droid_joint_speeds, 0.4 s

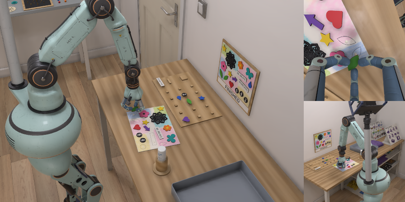R joints 21 36 127 10 12 -127, 347 -141 834, 1 0 -100, -12 99 0, 21, tips 0 -20 133, 16 9 132, -15 9 132. Torso joints 308. Base. Camera -369 -1191 1968, 47 60 -65, 78 -62 -1

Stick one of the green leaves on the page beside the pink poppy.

[0.01, 0.06, 0.06, 0.15, -0.12, -0.20, 0.96, 0.000, 0.000, 0.000, 0.000, 0.000, 0.000, 0.000, 0.000, 0.000, 0.000, 0.000, 0.000, 0.000]
